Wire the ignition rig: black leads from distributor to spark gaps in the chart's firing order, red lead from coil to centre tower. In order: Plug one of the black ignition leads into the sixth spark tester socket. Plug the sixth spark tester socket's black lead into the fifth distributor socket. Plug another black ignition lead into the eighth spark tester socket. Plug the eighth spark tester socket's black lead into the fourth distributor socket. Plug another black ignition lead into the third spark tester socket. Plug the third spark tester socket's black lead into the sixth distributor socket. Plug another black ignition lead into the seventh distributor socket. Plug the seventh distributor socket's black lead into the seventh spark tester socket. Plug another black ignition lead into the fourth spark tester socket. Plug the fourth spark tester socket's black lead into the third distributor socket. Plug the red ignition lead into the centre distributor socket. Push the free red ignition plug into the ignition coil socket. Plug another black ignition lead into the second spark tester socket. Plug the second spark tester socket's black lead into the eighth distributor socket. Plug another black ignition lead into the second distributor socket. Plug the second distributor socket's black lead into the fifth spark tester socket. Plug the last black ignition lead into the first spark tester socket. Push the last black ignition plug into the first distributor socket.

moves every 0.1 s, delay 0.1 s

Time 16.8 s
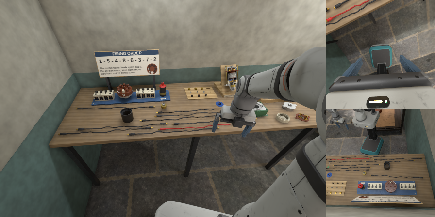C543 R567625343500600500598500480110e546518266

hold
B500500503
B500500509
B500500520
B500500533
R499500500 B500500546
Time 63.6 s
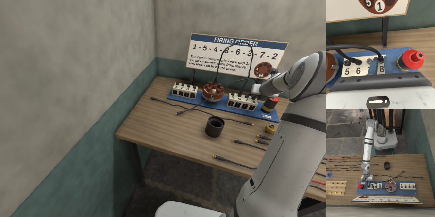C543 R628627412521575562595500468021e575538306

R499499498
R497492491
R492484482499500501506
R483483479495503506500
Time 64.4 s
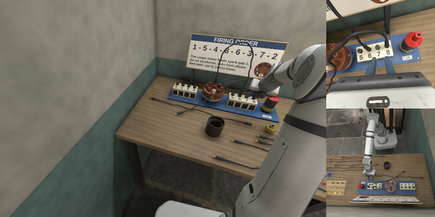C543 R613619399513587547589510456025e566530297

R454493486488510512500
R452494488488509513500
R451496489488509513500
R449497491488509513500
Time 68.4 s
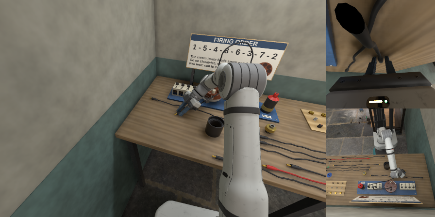C543 R520649398438576481530500405025e550554331

hold
hold
hold
hold
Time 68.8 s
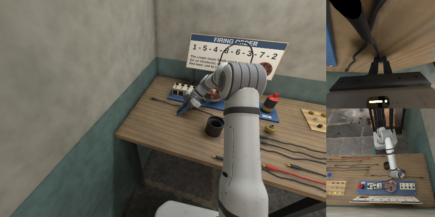C543 R520649398438576481530500405013e550554331

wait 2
R501491500505496495500
R503481501509492490500
R506475504511491488500
R511478508511492488500
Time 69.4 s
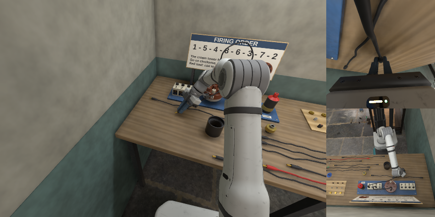C543 R521644398447583483537505407013e548550328

R516480512511492488500
R518480513511491488500
R519481515512491489500
R520482516512492489500
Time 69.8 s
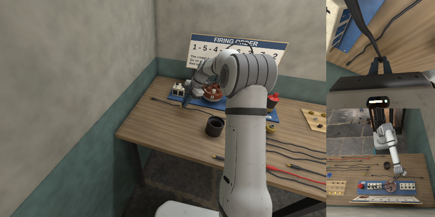C543 R529635404466594494552514416013e546543321

R522483517511492488500
R522483518511491488500
R523483519511491488500
R523483519511492488500
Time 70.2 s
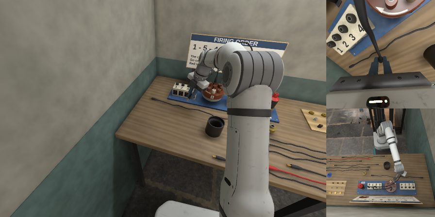C543 R539627412483598507565517426013e546541319

R523484519512492488500
R523484519512492489500
R524484519511492489500
R524485519511491488500
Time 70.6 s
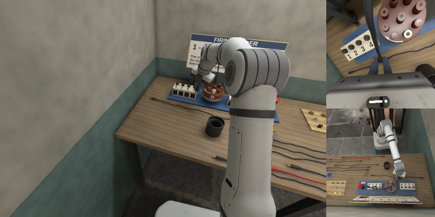C543 R548621419496598521575517436013e546540317

R523485519511491488500
R522485519512492488500
R522487519512492488500
R522490518511492489500
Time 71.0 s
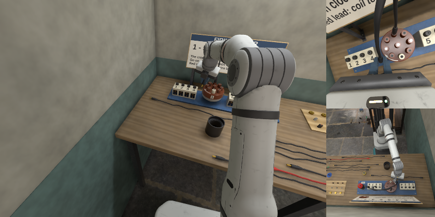C543 R557615428509592538585513450013e547538316

R522493517511492489500
R521496516512491488500
R519498515512491488500
R516500513511492489500
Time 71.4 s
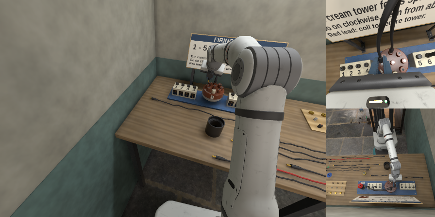C543 R568612436519580557593503465013e549538314

R510501508506495493500
R503500502
hold
hold
R498504498501500501500
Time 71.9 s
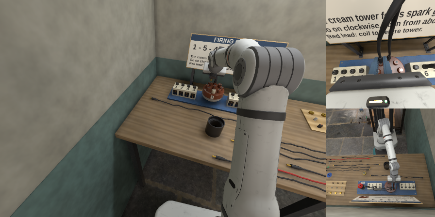C543 R570612438521576562595499469013e549538314

R497509498502500501500
R498511499
R499512499
R500508499
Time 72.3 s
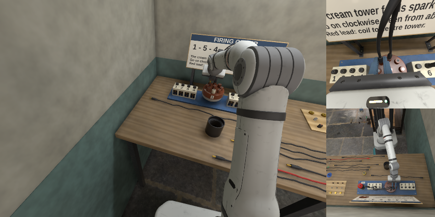C543 R569616438520575563595501469013e549538314

R499506499
hold
hold
R500512500
R500520502
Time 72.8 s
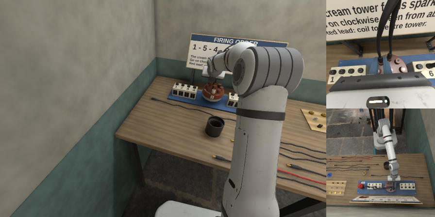C543 R570617438521574564595501469013e549538315

R500525503
R501527503
R501527504
R501524504
